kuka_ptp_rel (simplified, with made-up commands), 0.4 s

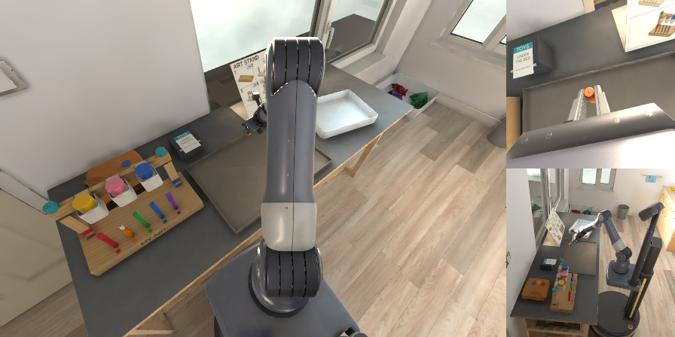R joints 31 50 84 53 30 -85, 599 -220 144, 57 13 -81, 19 -98 -2, 17. Torso joints 527. Base. Camera 5 114 784, 51 -31 -80, -52 -86 0

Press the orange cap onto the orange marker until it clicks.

PTP_REL {A1 -11.65, A2 -11.26, A3 16.06, A4 -8.55, A5 -10.90, A6 13.16}
GRIP(8.8)
